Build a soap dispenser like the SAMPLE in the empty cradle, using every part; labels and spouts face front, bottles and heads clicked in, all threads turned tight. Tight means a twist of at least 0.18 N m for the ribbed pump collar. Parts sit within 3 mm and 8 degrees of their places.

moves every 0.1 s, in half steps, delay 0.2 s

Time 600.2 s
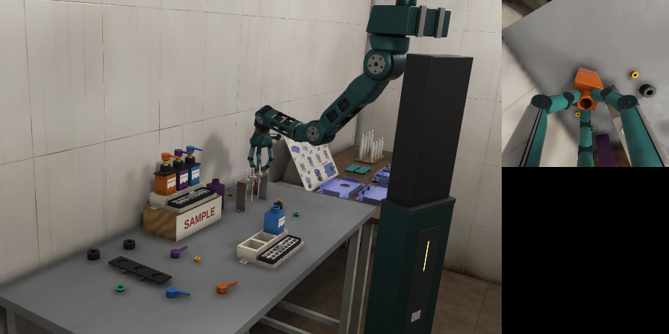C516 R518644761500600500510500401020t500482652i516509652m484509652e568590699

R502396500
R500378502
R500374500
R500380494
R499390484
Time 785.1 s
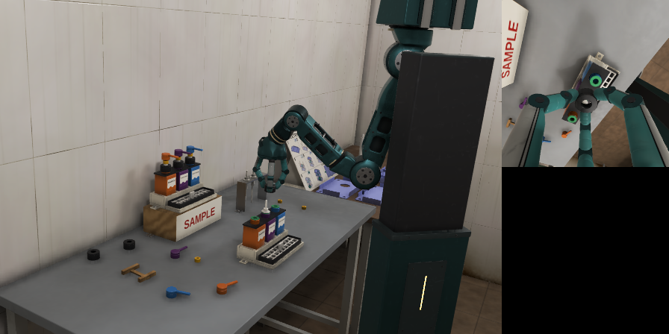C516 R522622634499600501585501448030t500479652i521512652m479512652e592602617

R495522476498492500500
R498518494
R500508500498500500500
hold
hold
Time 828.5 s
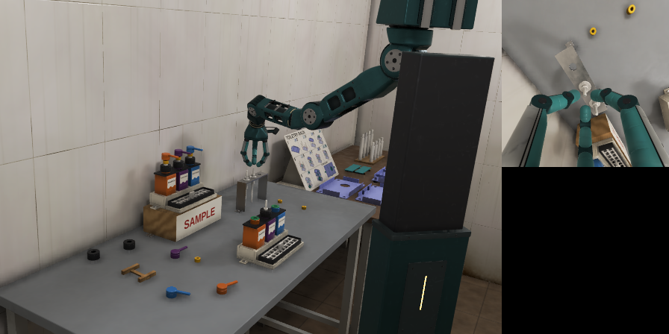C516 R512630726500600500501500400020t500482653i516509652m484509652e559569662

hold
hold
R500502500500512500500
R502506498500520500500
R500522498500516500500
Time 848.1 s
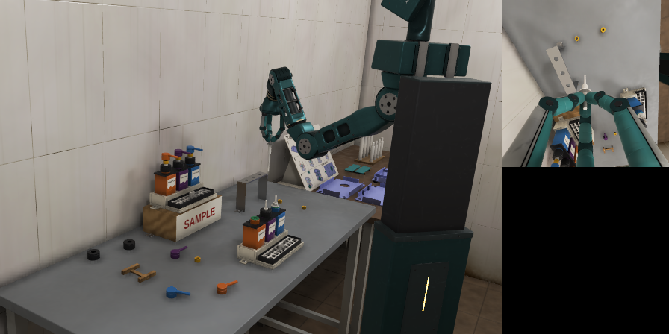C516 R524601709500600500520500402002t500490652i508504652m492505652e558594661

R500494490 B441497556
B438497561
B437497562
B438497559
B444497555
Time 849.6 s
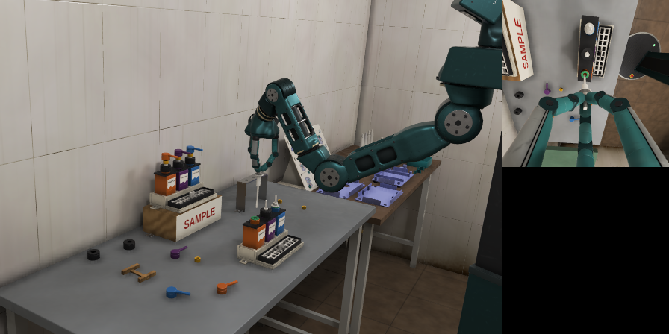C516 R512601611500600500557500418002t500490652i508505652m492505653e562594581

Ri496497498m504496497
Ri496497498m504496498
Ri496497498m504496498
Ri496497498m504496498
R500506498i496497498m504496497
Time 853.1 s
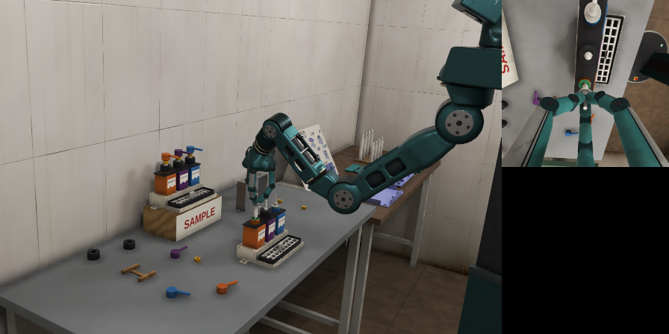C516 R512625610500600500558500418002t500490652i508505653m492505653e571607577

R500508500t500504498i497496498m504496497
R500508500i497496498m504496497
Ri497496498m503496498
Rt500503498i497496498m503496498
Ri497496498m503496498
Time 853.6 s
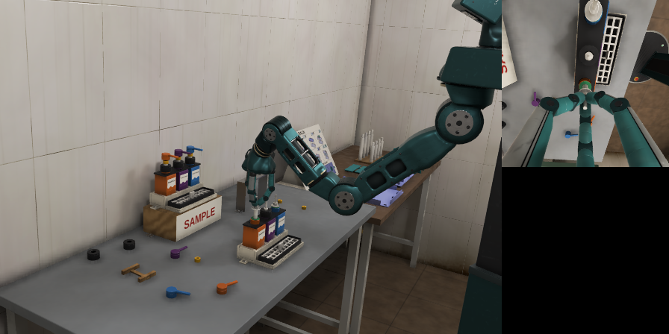C516 R512627610500600500558500418002t500490653i508505653m492505653e572608576

Ri497496498m504496498
R500510500i497496498m504496498
R500524500i497496498m504496498
R500530500i497496498m503496498
R500530500i497497498m503497498
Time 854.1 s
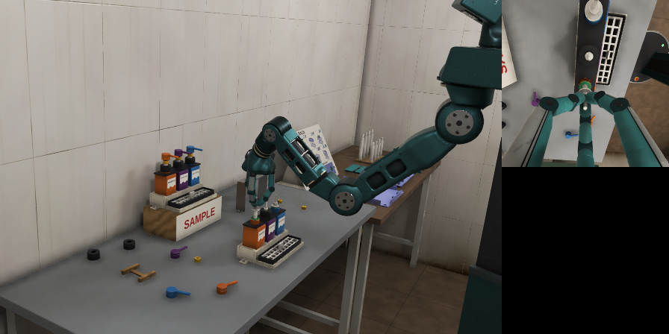C516 R512628610500600500558500418002t500490652i508505653m492505653e572609576

R500522500t500501499i499499499m501498499
Rt500499500i501500500m499500500
Rt500499500
Rt500498500i502501500m498501500
Rt500498500i502501500m498501500
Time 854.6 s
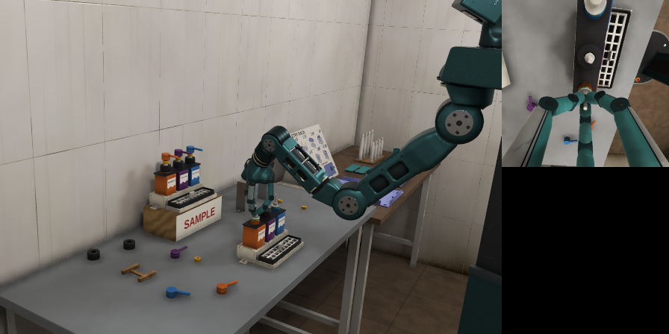C516 R512634610500600500558500418004t500489652i509505653m491505653e575611575

Rt500496500i504502500m496502500
Rt500495500i505503500m495503500
hold
hold
hold
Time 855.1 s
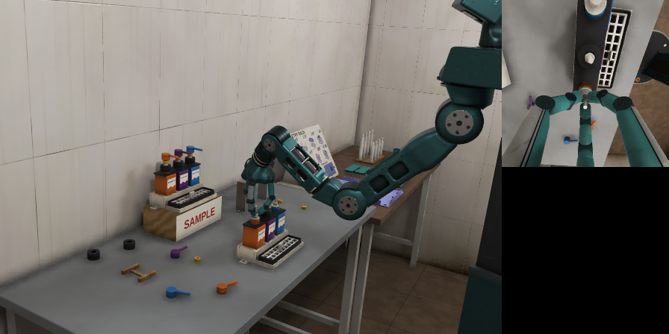C516 R512634610500600500558500418012t500485652i512507653m488507653e575611575

hold
R500488500
R500476500
R500458500
R502448500t500497500i502501500m498501499
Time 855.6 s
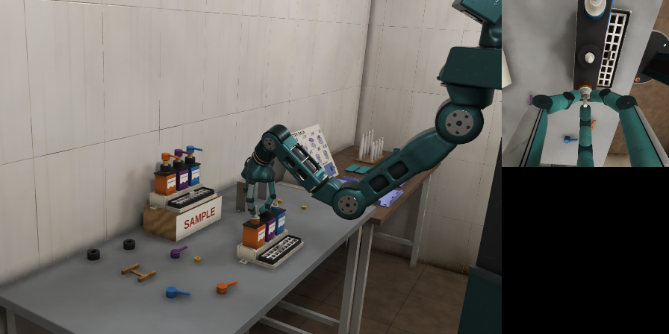C516 R512632610500600500558500418018t500483652i515509653m485509653e574611575

R500452500t500492500i507504499m493504499
R500466500t500487500i512507500m488507500
R500480500t500487500i512507500m488507500
hold
hold
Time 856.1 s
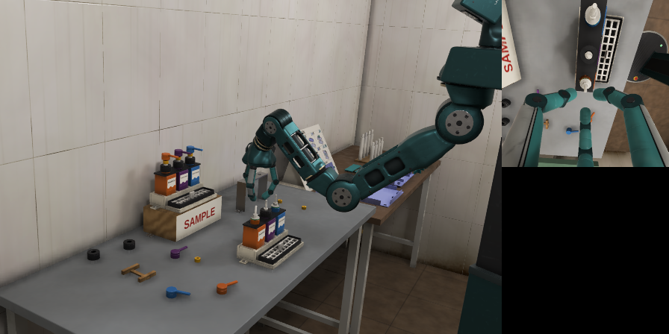C516 R512622610500600500558500418036t500473652i522513652m477513652e570606577

Ri502501500
hold
B502500505
B506500515
B511500527
R496502500 B515500537
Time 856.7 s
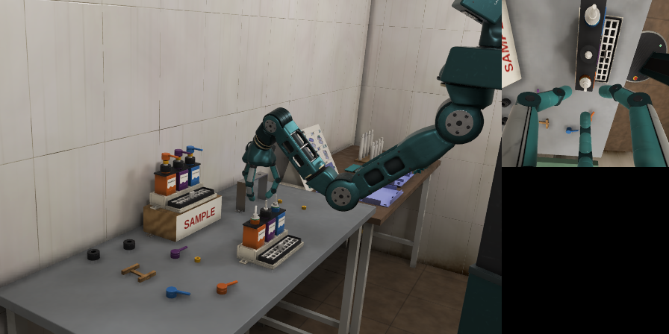C516 R512621610500600500558500418049t500467652i529517653m472516652e569606577

B519501546
B522501555
R498500498 B525501562
B527502568
B530502574
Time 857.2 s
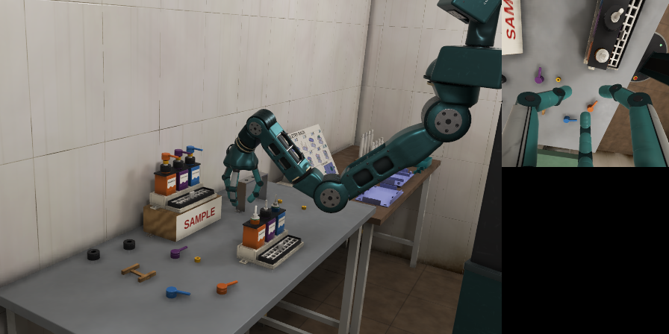C516 R496621595500600500569500428049t500467652i529517653m471516652e559606572

B531502577
B532502579
B532502580
B532502579
B530502577
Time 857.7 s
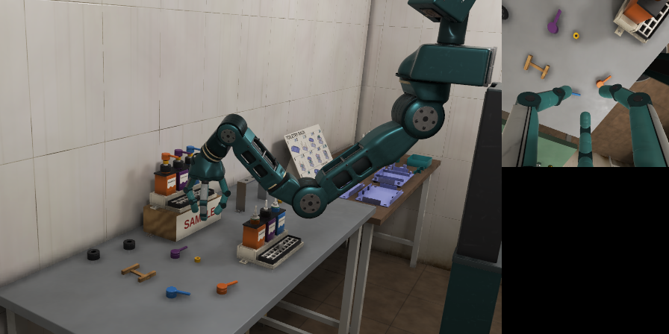C516 R475621564500600500586500450049t500467652i529517653m471516652e541605559

B528502573
B526502567
B524502559
B521501550
B517501540
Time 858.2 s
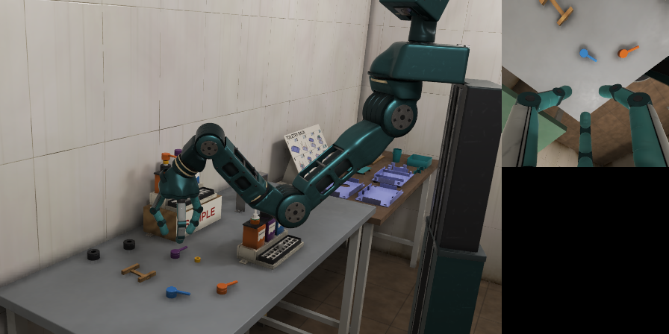C516 R463621528500600500597500476049t500467652i529517653m471516652e528605541

R502500502 B513501532
B508501523
R502498502 B504501511
R502498504 B507501503
B520501500
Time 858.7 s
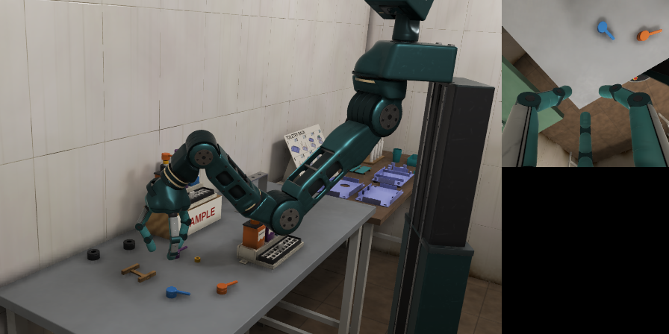C516 R460622509500600500599500490049t500467652i529517653m471516652e523606531

B535501499
B546500497
B550500496
B546500497
B534500498
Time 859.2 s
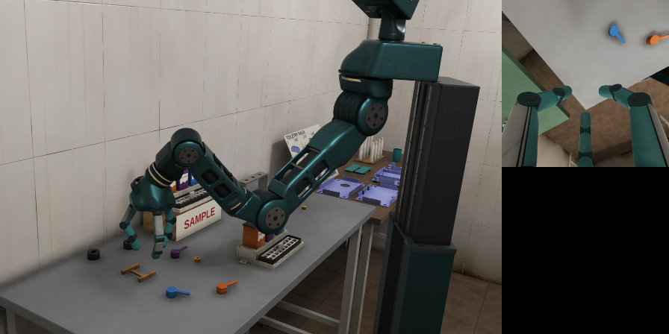C516 R449621508499600500600501491049t500467652i529517653m471516652e510606531

B517500498
hold
hold
hold
hold
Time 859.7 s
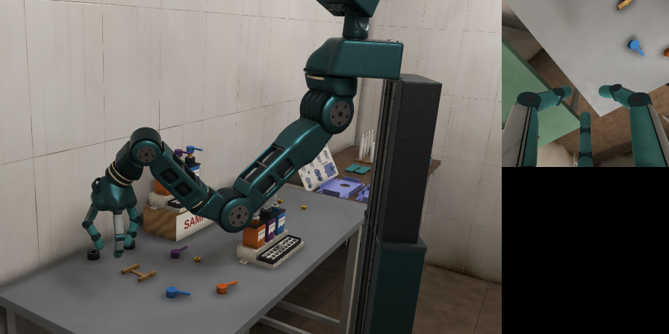C516 R432622510500600500599500490049t500467652i529517653m471516652e495606532

hold
hold
R502498500
hold
hold
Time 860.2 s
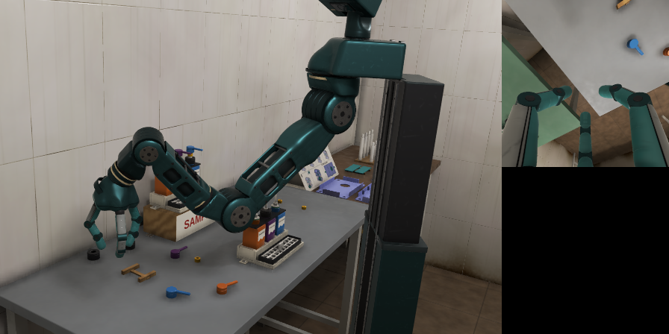C516 R432622510500600500600500490049t500467652i529517653m471516652e495606532

R495508518500504500500
R490516542500510500500
R486526575500518500500
R485532601500524500500
R482536613500526500500
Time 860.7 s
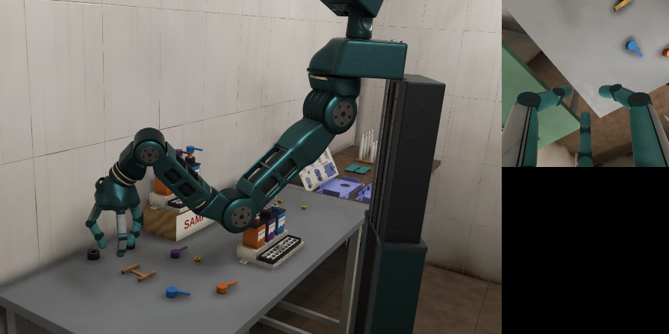C516 R432623513500600500599500487049t500467652i529517653m471516652e496607534

R480540617500528500500
R480542617500528500500
R480540615500528500500
R480538615502528500500
R480540617502530500500
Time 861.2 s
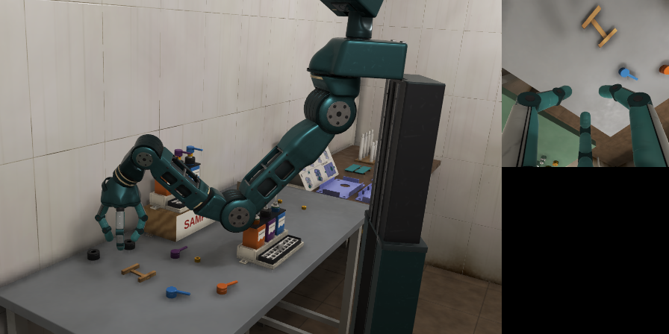C516 R427633543500600499593500463049t500467652i529517653m471516652e497613549

R482540617500528500500
R482540617500526500500
R480540617502526502500
R478540617502526502500
R478538617502526502500
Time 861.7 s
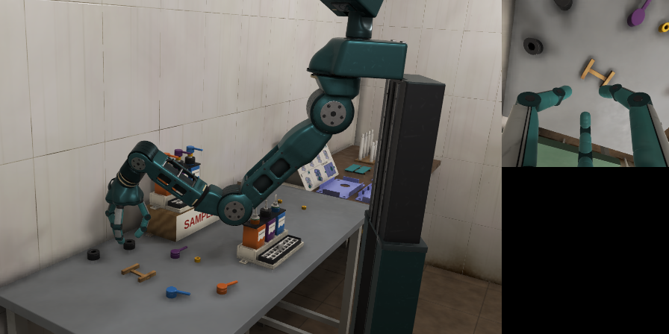C516 R422644574501600499580499441049t500467652i529517653m471516652e496613563

R480538615502526500500
R483540607502522500500
R483542593502518502500
R487538563502512502500
R492528532502506502500
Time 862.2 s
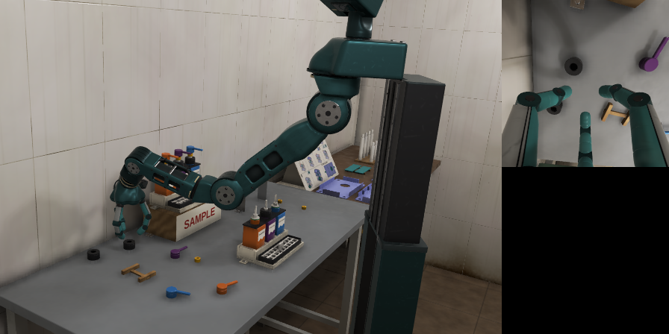C516 R417655605501600499565499424049t500467652i529517653m471516652e491608576

R498514510
hold
hold
R500500500500500500500
hold
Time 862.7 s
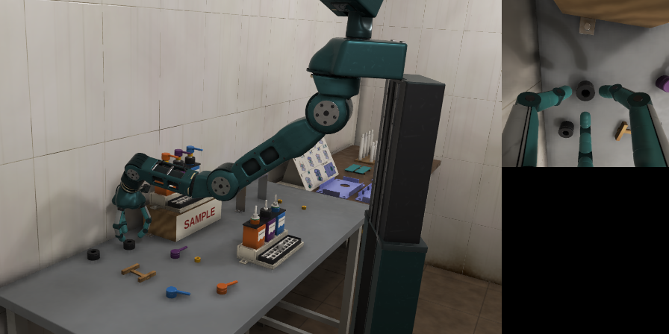C516 R416661614500600500560500420049t500467652i529517653m471516652e489604581

hold
R500516500
R500532500
R500536500
R500528500
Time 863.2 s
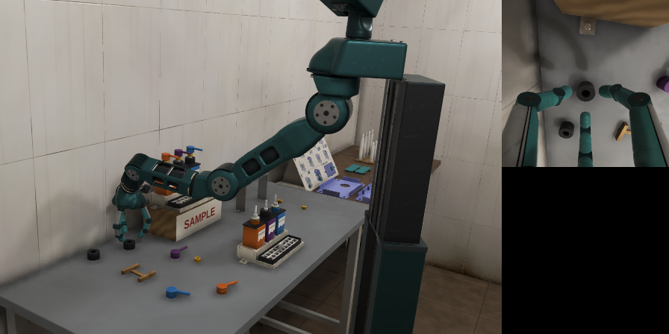C516 R416662614500600500560500420049t500467652i529517653m471516652e489604581

R500516500
hold
hold
Rt500502500i497499500m502499500
Rt500505500i496497500m504498500
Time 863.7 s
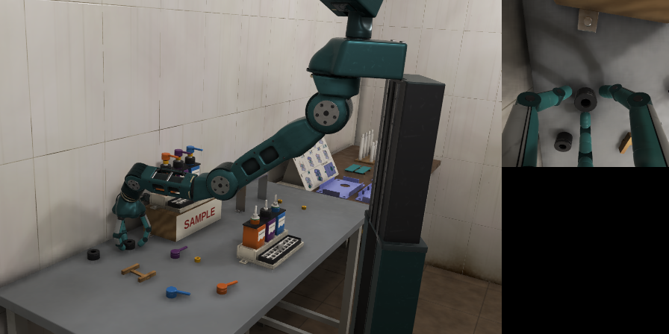C516 R416668614500600500560500420049t500467652i529517653m471516652e489604581

hold
Rt500504500i496497500m504498500
Rt500504500i496497500m504498500
Rt500504500i496497500m504498500
Rt500504500i496497500m504498500
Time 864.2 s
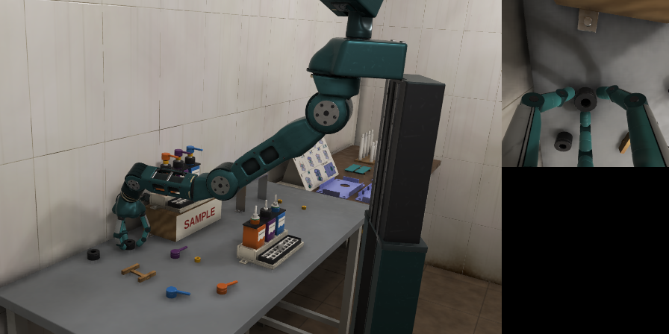C516 R416668614500600500560500420039t500472652i524514653m476514652e489604581

Rt500504500i495497500m504498500
Rt500501499i497499499m502499499
Rt500505498i492496496m507496497
Rt500509496i487493493m512493494
Rt500511496i486492493m514492494
hold
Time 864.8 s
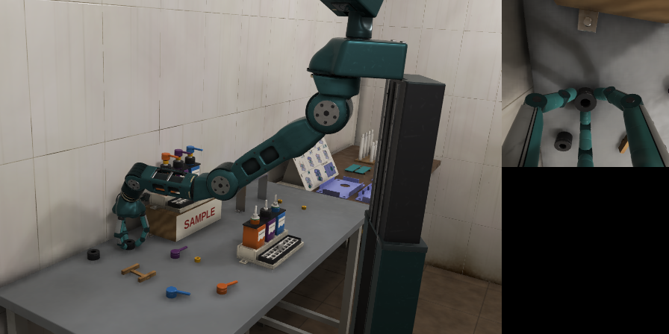C516 R416668614500600500560500420032t500475652i521512653m478512652e489604581

Ri488493494
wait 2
R502482500
R504458500
R508426498500498500500
R512398497500496500500
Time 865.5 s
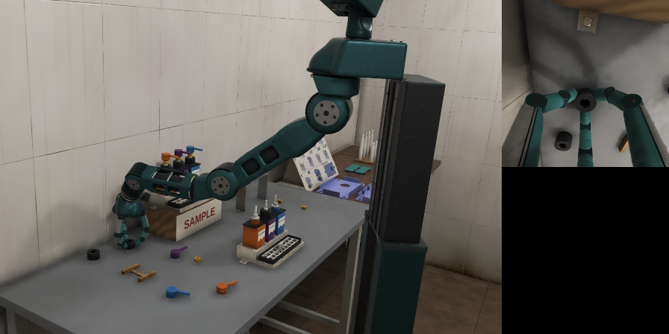C516 R416667614500600500560500420030t500476652i520511652m479512652e489604581

R514380497500494500500
R516376497500494498500
R516376497498494498500
R516384497498494498500
R512408499500494498500
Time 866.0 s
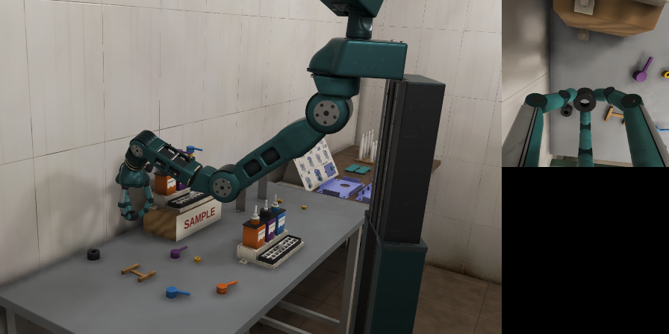C516 R419640614499600501563501422030t500476652i519511652m479512652e490605581

R508438498
R504468498
Ri489493495m513491494
Rm513491493
Rm512491493
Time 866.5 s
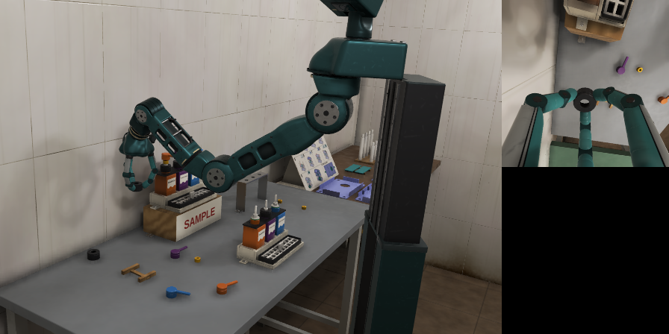C516 R422620613500600501566501425030t500476652i519511652m479512652e486599583

Rm512491493
Ri489493495m512491494 B495500500
Rm512491494 B485500500
Ri489493495m512491494 B474500500
Ri489493495m512491494 B464500501
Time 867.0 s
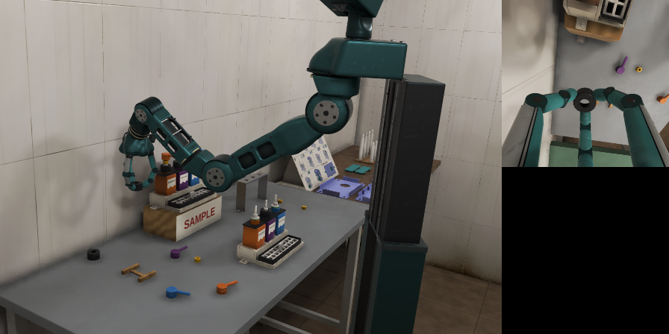C516 R422620613500600500566500425030t500476652i519511652m479512652e486599583

Ri489493495m512491494 B454500501
R506496500i489493495m512491494 B446500501
Ri489493495m512491494 B440500501
Rt500511495i489493495m512491494 B436500501
Ri489493495m512491494 B433500501
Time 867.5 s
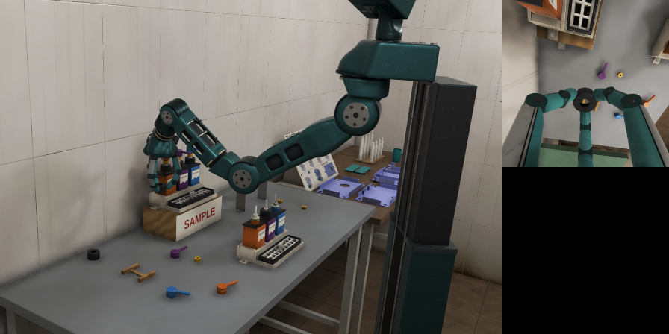C516 R443620612500600500566500424030t500476652i519511652m479512652e507599582

Ri490493495m512491494 B432500501
Ri489493495m512490494 B433500501
Ri489493495m512490494 B435500500
Ri489493495m512490494 B439500500
Ri490493495m512490494 B445500500
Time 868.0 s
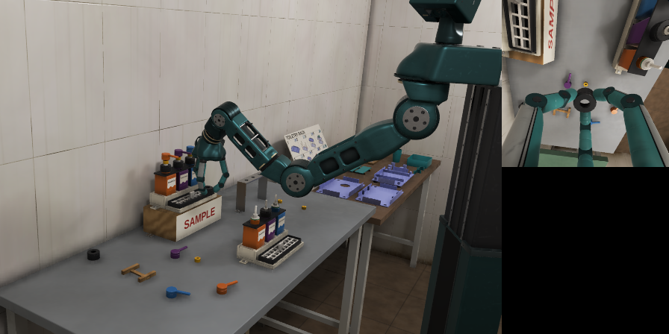C516 R478619611500600500566500425030t500476652i519511652m479512652e542599581

Ri490493495m512490494 B453500500
Ri490493496m512490494 B462500500
Ri490493496m512490494 B471500500
Ri490493495m512490494 B482500500
Ri489493495m511490494
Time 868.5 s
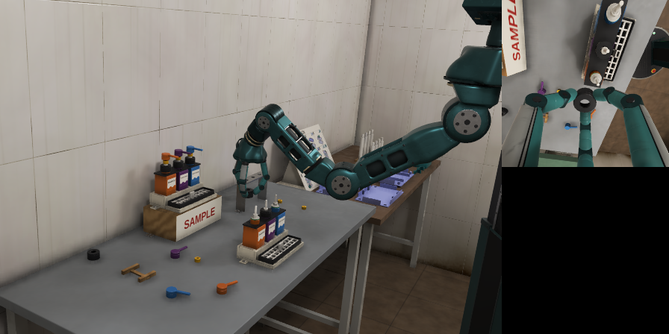C516 R507619610500600500566501425030t500476652i519511652m479512652e570599580

Ri489493495m511490494
Ri489493495m511490494
Ri489493495m511490494
Ri489493495m511490494
Ri489493495m511490494
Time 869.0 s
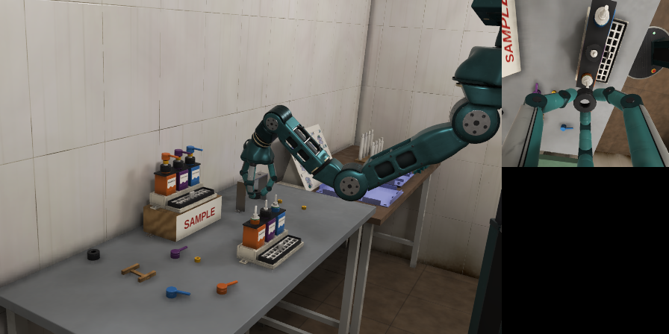C516 R510620609500600500566500425030t500476652i519511652m479512652e574599580

Ri489493495m511489494
Ri491493496m511489494
Ri491493496m511489494
Ri490493495m511489494
R502500500i490493495m511489494
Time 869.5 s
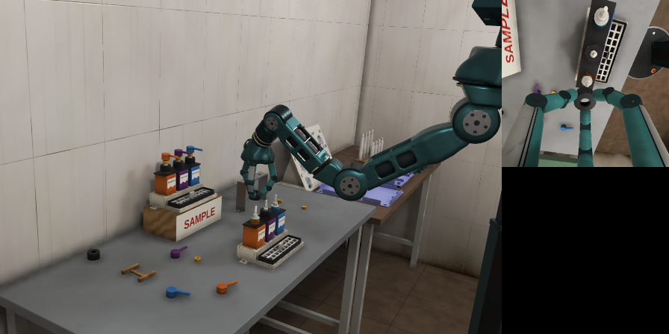C516 R511619610500600500566500425029t500477651i519511652m479512652e574599580

R504508500i490493495m511489494
R506518502i490493495m511489494
R506524502i490493495m511489494
R504524500i490494495m511489494
R502514500m511489494
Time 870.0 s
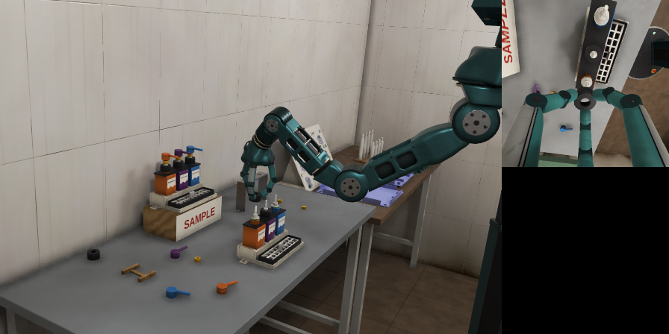C516 R511621610500600500566500425029t500477651i519511652m479512651e575600580

R502504500m511489494
Rm511489494
Rm511489494
Rm511489494
R500504502m511489494
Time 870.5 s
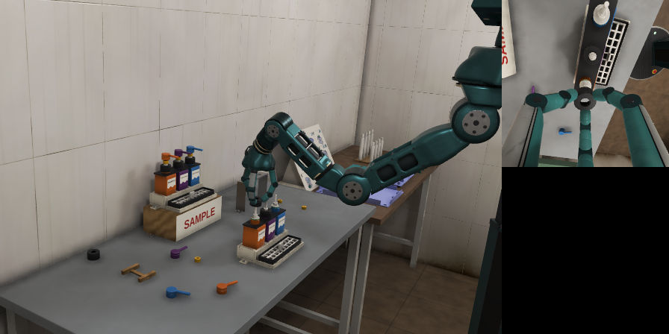C516 R512625610500600500566500425029t500477651i519511652m479512651e577602579

R502510502i491494496m511489494
R502524502i491494496m511489494
R500536500i491494496m511489494
R500540500m511489494
R500536498m511489494
R500532500m511489494
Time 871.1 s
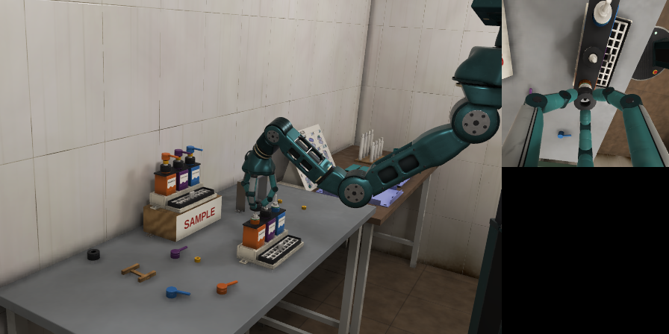C516 R512629610500600500566500425029t500477651i519511652m479512651e578604579

R500524500m512489494
R500514500m512489494
Rm511489494
R500502500m511489494
Rm511489494
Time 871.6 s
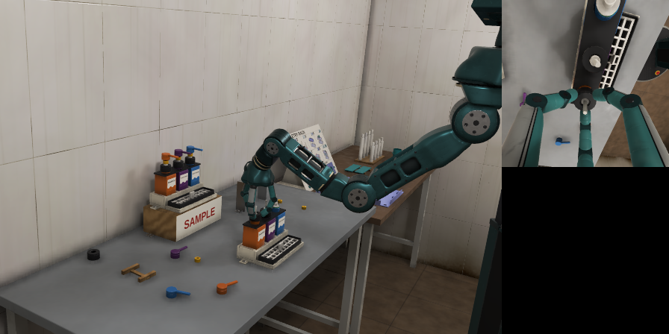C516 R512637610500600500566500425029t500477651i519511652m479512651e581606578

R500502500500506500500m511489494
R500502500500540500500m511489494
R500502500500574500500m511489494
R500502500500590500500m511489494
R498502500502594500500m511489494
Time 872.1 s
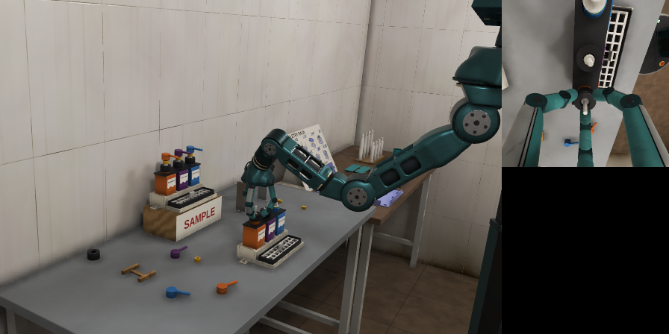C516 R512637610500600500550500413029t500477651i519511652m479512651e579606578

R498502500502596500500m511489494
R498502502502588500500t500507497i493496497m508492496
R498502502500556498500t500503499i498499499m503497499
R498502502500514498500t500499500i501500500m499500500
R498506502500456500500t500499500m499501500
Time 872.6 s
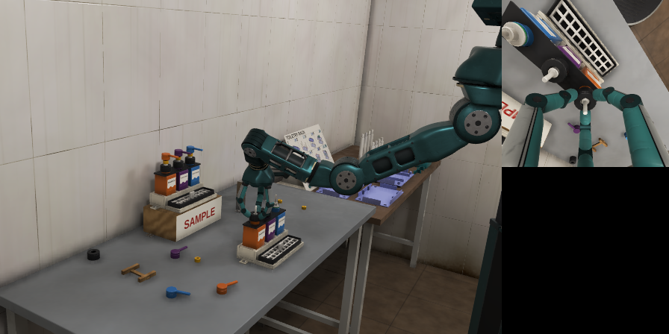C516 R512637610500600500471500404029t500477651i519511652m480512651e570594577

R496510502500408500500t500498500i501501500m498501500
R498508500500384500500t500498500i501501500m498501500
R498504502500378500500t500500501i498499499m501500500
R500500502500378502500t500505498i493496497m506496498
R500498502500388502500t500510497i487493495m511493496
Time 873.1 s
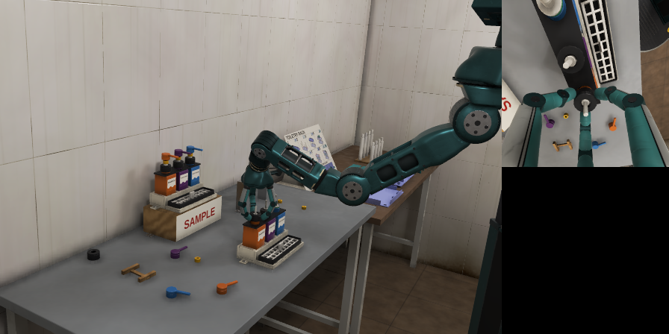C516 R512638610501600500532499405035t500474652i522513652m477513651e575601577

R498498502502430502500t500510496i486492494m512493495
R498498502500482502500
R498498502498544502500m512493495
R498500500500594502500
R498500500500616500500
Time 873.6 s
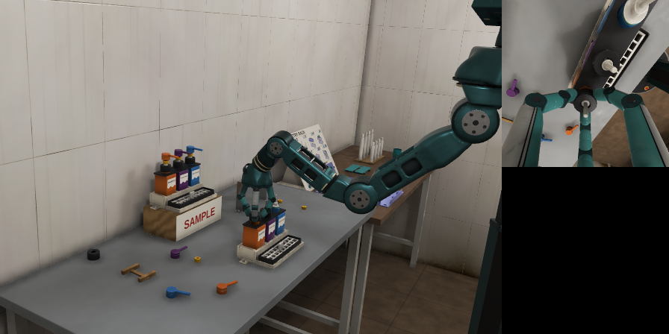C516 R512638610501600500580499439031t500476652i520511651m479512651e582608580

R498498500500620500500
R496498500502620500500
R496498502502612500500t500506497i491495496m509495496
R498498502502572500500t500502499i497498499m503498499
R498498502502522500500t500499500i500500499m499500500
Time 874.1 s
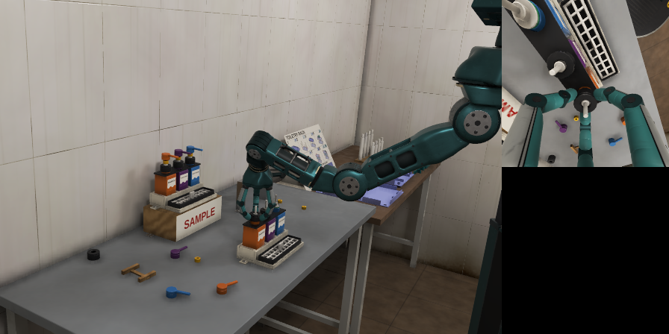C516 R512638610500600499488499401030t500476652i520512652m480512651e573598577

R498498502500458500500t500499500i501500500m499501500
R498500502500408500500t500498500i501500500m498501500
R502500500500386500500
R502500500502382500500t500501501i501500500m500500501
R502500502500382500500t500503501m502499501
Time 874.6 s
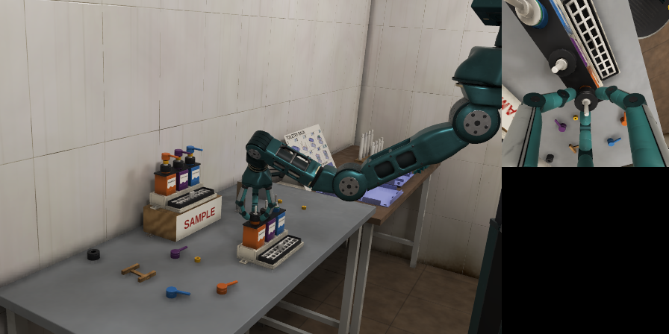C516 R511638610500600500512499401036t500474652i523513652m478513651e573598577

R500500502500388500500
R500500502500430502500t500505500m504498500
R502502502500482502500t500505500m500500499
R502502500500544500500t500505500
R502502498498592498500t500502499i496498499m506497498
